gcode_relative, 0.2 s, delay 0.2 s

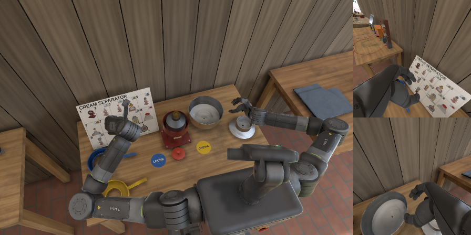R 520 -230 990, 41 49 -76, 77 -64 0, 44, tips 15 17 124, 24 76 125, 6 76 125, -10 41 66, -21 39 59. L 469 374 1149, 59 -26 -77, -31 -95 8, 31, tips 15 -23 124, 24 -69 126, 6 -70 125, -9 -40 66, -21 -39 60. Base. Camera -133 263 2040, 52 -14 -84, -23 -97 1

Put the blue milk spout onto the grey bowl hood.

T1 G91 G1 X0.0 Y0.0 Z0.0 A0.0 B0.0 C0.0 S44.0
T2 G91 G1 X-10.2 Y27.4 Z-36.7 A-1.5 B0.2 C7.7 S27.1
T2 M100 (thumb) 0.0 -0.4 -0.5
T2 M100 (index) 0.0 -0.7 -0.5
T2 M100 (middle) 0.0 0.0 -0.5
T2 M100 (ring) 0.8 -0.5 -0.1
